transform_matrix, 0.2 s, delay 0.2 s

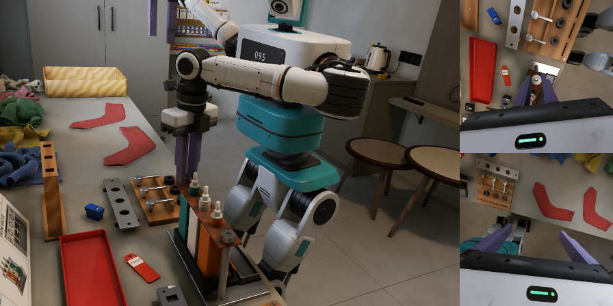R 330 -283 1194, 0 0 -100, 0 -100 0, 128. L 460 182 947, 0 0 -100, -96 -29 0, 25. Base. Camera 845 884 1362, -53 -75 -40, -84 54 10
right matrix: 1.000 0.000 0.000 0.330 0.000 -1.000 0.000 -0.283 0.000 0.000 -1.000 1.194; gripper: 0.128
left matrix: 0.293 -0.956 0.001 0.460 -0.956 -0.293 0.000 0.182 0.000 -0.001 -1.000 0.947; gripper: 0.025
base: 0.000 0.000 0.000

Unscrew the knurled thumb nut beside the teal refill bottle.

left matrix: 0.292 -0.957 0.002 0.460 -0.957 -0.292 0.000 0.182 0.000 -0.002 -1.000 0.947; gripper: 0.037
